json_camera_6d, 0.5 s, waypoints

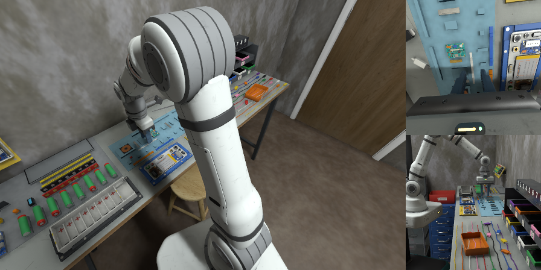R -227 11 691, 0 68 73, 71 52 -48, 31. Camera 557, 0 -68 -73
{"arm": {"position": [-0.227, 0.011, 0.691], "rotation": [0.707, -0.517, 0.482, 0.707, 0.519, -0.480], "gripper": 0.031}}

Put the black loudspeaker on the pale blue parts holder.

{"arm": {"position": [-0.180, 0.114, 0.598], "rotation": [0.707, -0.517, 0.483, 0.707, 0.517, -0.482], "gripper": 0.031}}
